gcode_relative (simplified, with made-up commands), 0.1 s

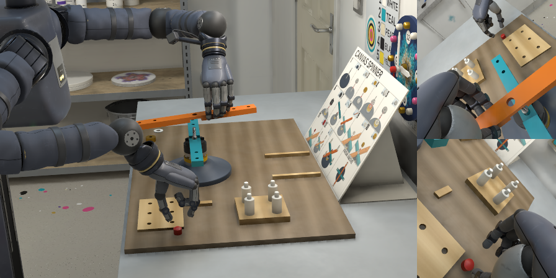R 398 -374 910, 0 0 -100, 96 27 0, 19, tips 15 23 124, 15 70 125, 6 44 75, -10 40 67, -22 39 59. L 486 -49 1022, -3 1 -100, -1 100 1, 21, tips 16 -29 124, 20 -65 126, 3 -64 125, -12 -62 121, -28 -59 109. Base. Camera 409 -1687 1569, 4 93 -35, 100 -6 -4

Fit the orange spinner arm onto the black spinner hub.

T2 G91 G1 X0.1 Y-0.5 Z-0.4 A0.0 B0.0 C0.0 S6.3
